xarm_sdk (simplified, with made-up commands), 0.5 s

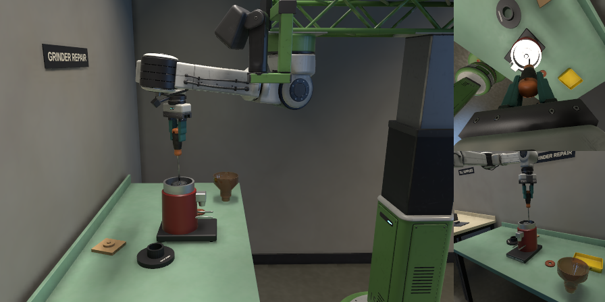R 679 -228 374, 0 0 -100, 79 -62 0, 31. Base. Camera 541 1062 640, -3 -97 -24, -100 3 0
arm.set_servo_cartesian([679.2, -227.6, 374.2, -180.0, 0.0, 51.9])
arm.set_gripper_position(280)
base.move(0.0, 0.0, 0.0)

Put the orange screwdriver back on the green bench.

arm.set_servo_cartesian([679.5, -227.6, 373.3, -179.9, 0.0, 56.3])
arm.set_gripper_position(194)
